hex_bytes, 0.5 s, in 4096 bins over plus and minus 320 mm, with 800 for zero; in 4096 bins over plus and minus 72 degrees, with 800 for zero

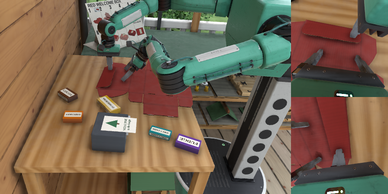R -139 582 1137, 8 100 -2, -100 8 4, 0. L -56 587 1095, -59 81 3, 5 0 100, 110. Base. Camera 605, 5 55 83, 100 -8 0

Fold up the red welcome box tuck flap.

7FF8C96CF7F6800801FF9800800800800800800000800800800
